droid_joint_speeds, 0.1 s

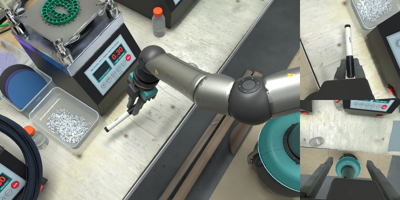R joints 91 10 -77 72 -94 103 -119, 462 14 312, 0 0 -100, 0 -100 0, 80. L joints 72 49 -94 61 67 -61 95, 518 417 87, 21 27 -94, 94 -31 12, 17. Torso joints 289. Camera 179 677 921, 33 -33 -88, -80 -59 -8

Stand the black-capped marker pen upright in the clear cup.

[0.00, 0.00, 0.00, -0.01, 0.00, 0.00, -0.02, 0.00, 0.20, 0.16, 0.35, 0.14, 0.69, -0.54, -0.21, 1.00, 0.000]
